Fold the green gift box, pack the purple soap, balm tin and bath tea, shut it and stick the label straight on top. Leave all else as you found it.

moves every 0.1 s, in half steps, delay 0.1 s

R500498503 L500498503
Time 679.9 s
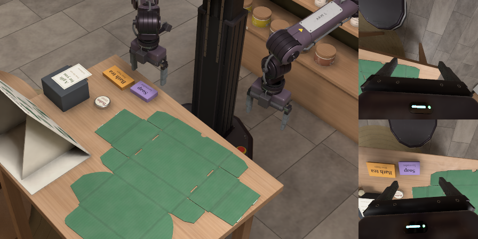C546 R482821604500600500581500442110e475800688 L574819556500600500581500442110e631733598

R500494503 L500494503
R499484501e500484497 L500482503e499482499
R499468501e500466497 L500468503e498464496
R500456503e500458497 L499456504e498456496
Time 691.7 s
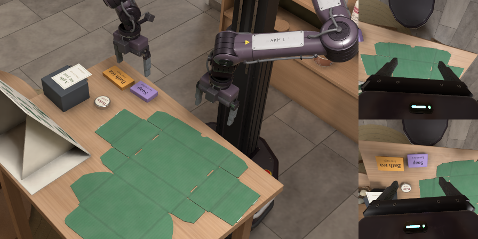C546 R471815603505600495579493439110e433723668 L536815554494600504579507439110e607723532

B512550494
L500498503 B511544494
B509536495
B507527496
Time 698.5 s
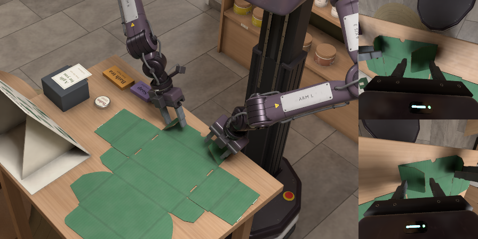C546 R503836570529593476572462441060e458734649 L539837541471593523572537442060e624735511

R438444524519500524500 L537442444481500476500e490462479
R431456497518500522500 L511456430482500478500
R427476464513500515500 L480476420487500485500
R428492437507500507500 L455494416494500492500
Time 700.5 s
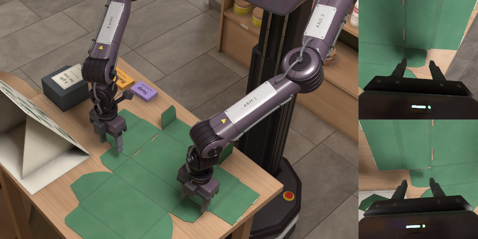C546 R456838541506600495577493437060e470731607 L519838489495600504577507437060e582731515

L506498503
R504498504
hold
hold
L504496504
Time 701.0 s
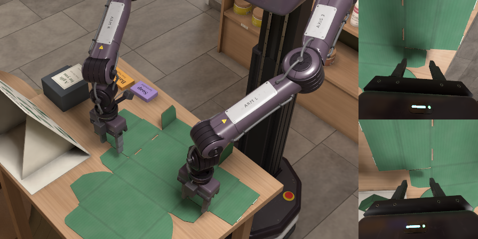C546 R456838541506600495577493437060e470731607 L520838489495600504578507437060e582731514

R502502504 L504502504
R502528504 L503528503
R502554504 L502554504
R503548506 L500548506
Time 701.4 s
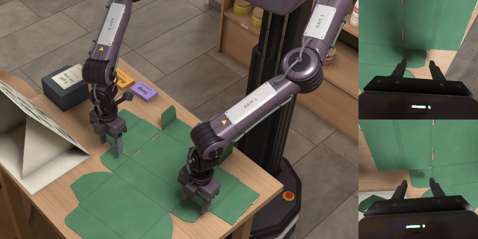C546 R456841541506600495577492437060e472733605 L520841489495600504578507437060e581733516

R503526503 L502528504
R508508500 L497508509
R515502495 L492502517
R520502494 L488502519
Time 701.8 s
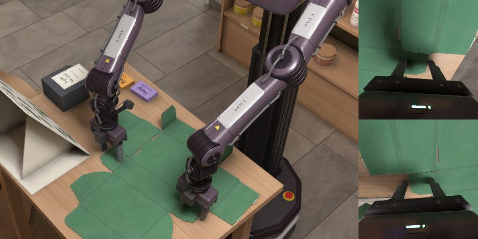C546 R456848541505600496577493437060e482737598 L519848489495600504578506437061e573737523

R521500492 L489500517
R520494497 L490492516
R517480497 L497480511
R517464494 L493464516
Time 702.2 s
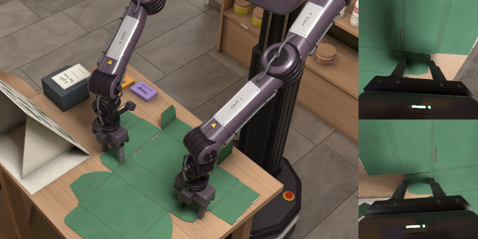C546 R457848540504600497577495437061e482737598 L518848490496600503578505437061e572737524

R521454492497498497500 L491456519
R527454489 L485454522
R525462491 L484462523
R506498506 L502498507
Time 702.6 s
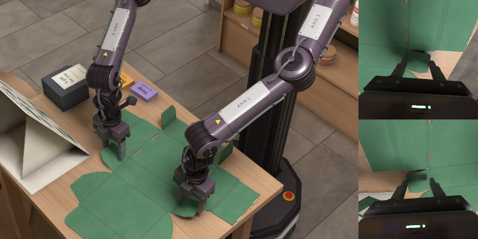C546 R459840538504600496577495437061e474733603 L517840491496600503578505437061e578733517

R485534519 L521534490
R485542519 L522542488
R492530512 L513530495
R507514504 L500514506
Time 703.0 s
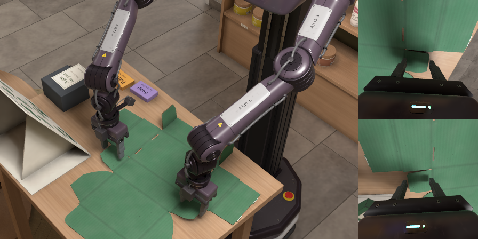C546 R457845540505600496578493437060e476735602 L519845490495600504578507437060e577735519

R517496497 L492498514
R518480495 L492480517
R515466495 L492464517
R522456491 L486456520
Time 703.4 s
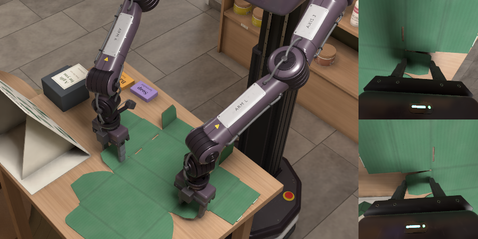C546 R458846539505600496578493437060e478736601 L518846491495600504578506437061e576736521

R527452487 L479454522
R531458482 L475458526e489480495
R533464479 L472462529e480480498
R538470475 L468470530
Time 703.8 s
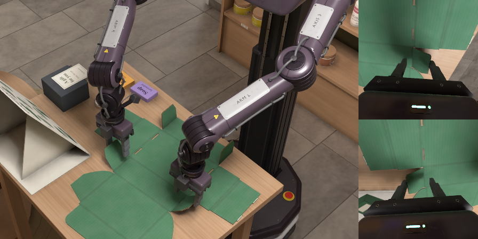C546 R462837536505600496578493437060e473732604 L514837494495600504578506437060e578732517

R540478475497500497500 L467478532503500503500
R542496474490500488500 L465496533510500512500
R540514472482500478500 L465514533519500524500
R535524478478500471500 L472524529523500528500
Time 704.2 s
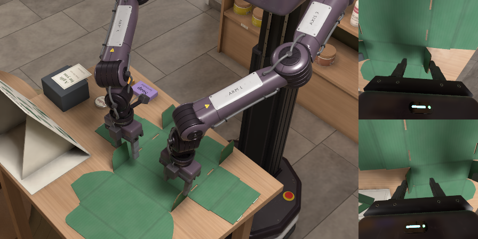C546 R470833529509599492577488438060e474732602 L506833501491599507577512438060e575731518

R526526484477500469500 L478526523523500528500
R517528491477500472500 L486530514522500529500
R511528497478500474500e528514485 L492528512520500528500
R507524501485502483500e533510477 L499524507515500519500
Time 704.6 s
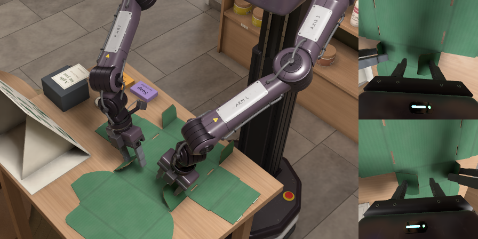C546 R476839525530592476572461442060e477737603 L500839505471592524572538442060e577737520

R503514503493502493500 L502516504
R503508506497500497500 L504508504
L504506504500500500500
R503506506
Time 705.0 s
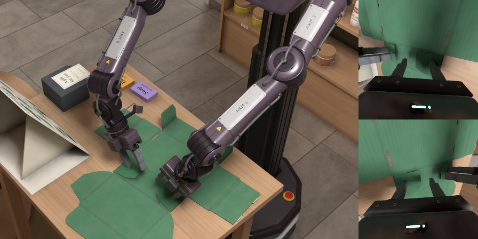C546 R476842524538587469568451445059e483738599 L499843506463588530568548445060e574739524

R502504510501500501500 L509504503
R486486523506500508500 L525486488494500492500
R463464539515500517500 L546464472485500483500
R452438548518500522500 L557438466481500479500
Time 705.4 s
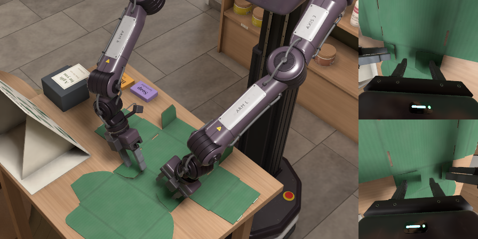C546 R475842525536589471569454444060e479739602 L501842504465589529569546444060e576738522

R462420552519500524500 L560420472481500476500
R477418561519500524500 L563418489480500475500
R496426565519500524500 L567426511481500476500
R516444568516500518500e470474535 L562444531485500481500
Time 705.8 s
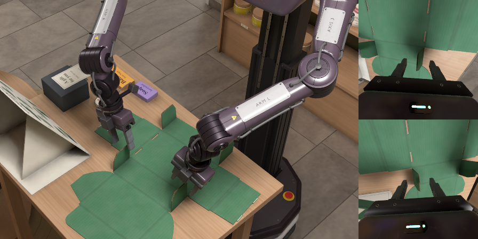C546 R466827536519597484575475439060e465733616 L513827498481597515575524439060e592732511

R536464564512498511500e478484534 L554464548491500486500
R539480551507500507500e488496527 L539480549496500493500
R528488532 L526490533498500496500
R515496517 L513496518
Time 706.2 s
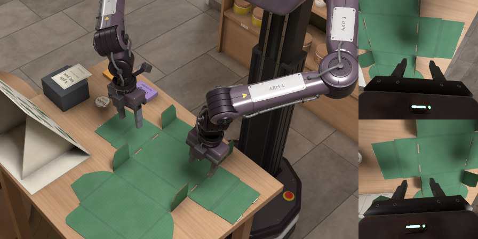C546 R473818550508599492577489437060e459729627 L525818507491599506577511437060e603729507

R504500507 L506498506
hold
hold
hold
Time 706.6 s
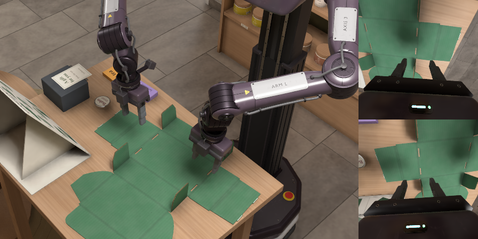C546 R473818551509599493577489437060e459729627 L526818508492599507577511438060e603729507

R504498501499494501524 L502498510499506499540
R514500497494468503500 L501498537496534499540
R522504491490438504500 L500500564492564500540
R528504488487426505500 L499500576492578500540
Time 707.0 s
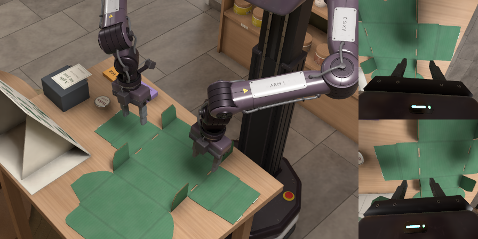C546 R475818551508599492583489446060e459729627 L526818512493600506570509429060e602729507

R529502487486426503500 L499498576492580500540e468492502
R529504487486426503500 L499498576490580499540e458484501
R528506488485426505500 L498498575490580499528e453476500
R529508489486426503500 L498500575491580497500e451482505
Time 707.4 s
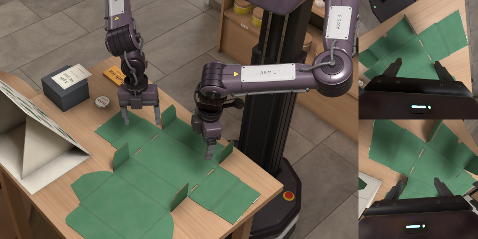C546 R481819547511599488599489501084e459728625 L526818528496600502516503401096e597727508

R529510489486424503500 L499504576491578497500e451492511
R531518488485424505500 L502520576493576499500
R529532489487430505500e511498471 L505540573493572499500
R522556494490446504500 L507564554494546500500
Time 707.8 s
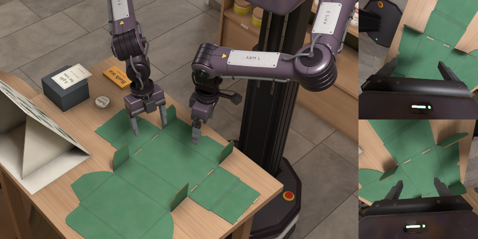C546 R487822545516597485582495556084e459727622 L525820545497600498457497410109e586725510

R515576495493464502500 L509578528499518501500
R508588500497484500500 L507564513500506500500e503538520
R503586500499496501500 L506536506e503524511
R503560503 L503514503
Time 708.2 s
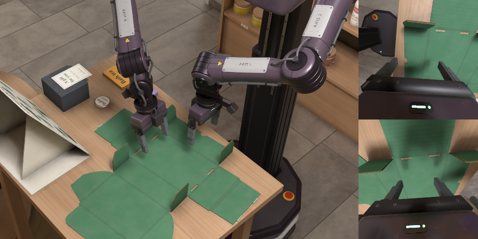C546 R490838543520597486563499578084e464732616 L527835552497600496437495422109e583733515

R503532503
R502516504
R504514510
R505514513
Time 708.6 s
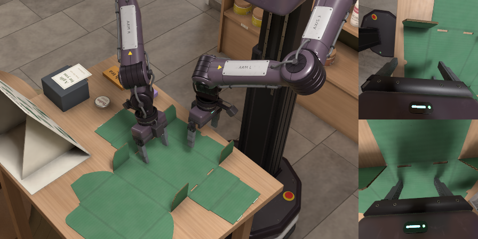C546 R490847543519597485562500578084e468736614 L527836553497600496437495422109e583734516

R505520515 L501500501
R506520517
R506522517
hold
hold
L500498500
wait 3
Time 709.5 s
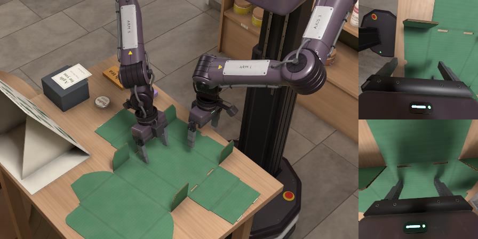C546 R490847543519597484562500578083e468737615 L527836553497600496437495422109e583734516

hold
L500500500
L499500499
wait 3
L500534500
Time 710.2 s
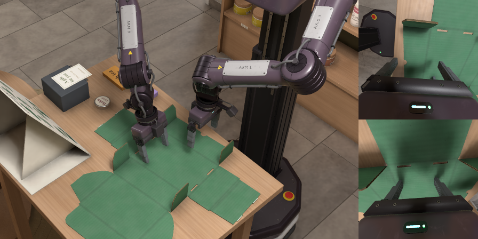C546 R490847543519597484562500578083e468737615 L527837553497600496437495422109e583734516

L500566500
L501558501
L500532500
L497512494
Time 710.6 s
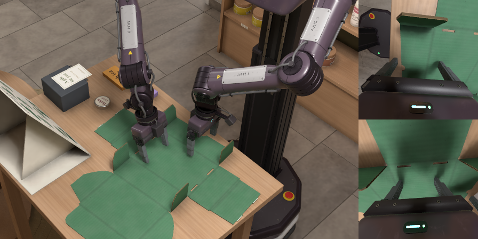C546 R490847543519597484562500578083e468737615 L526847552497600496437495422109e582739519

L491504489
L487502482499500501500
L484500476
L490492485
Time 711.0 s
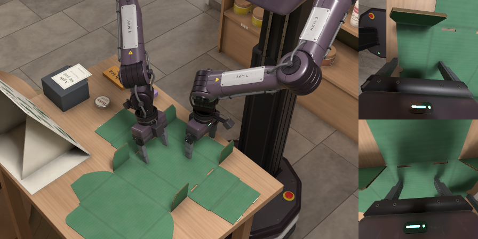C546 R490847543519597484563500578083e468737614 L525848551498600497437496422110e581739520

L490478485
L487462485
L483452481e498472484
L478450474e495468485
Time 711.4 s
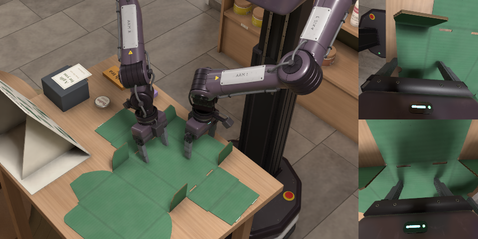C546 R490847543519597484563500578083e468737615 L525844550498600497437497423110e581738518

L475456474
L491486492
L515518519
L526532530
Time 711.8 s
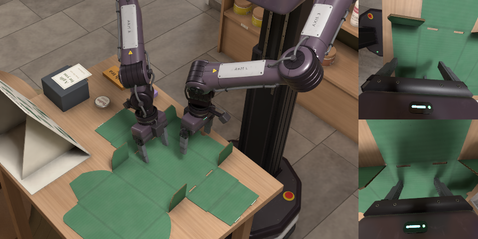C546 R490847543519597484563500578083e468736615 L521837546497600496437495422109e581733516

L525532529
L517532519
L506528508
L496516496
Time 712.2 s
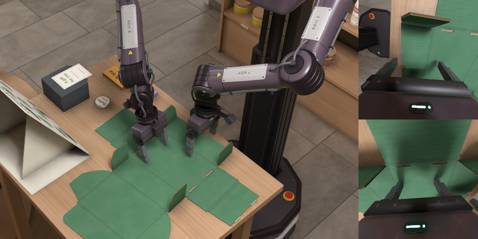C546 R490847543519597484563500578083e468737615 L526844552497600496437495422109e582738518

L488502486
L488482486
L491464489
L490456485
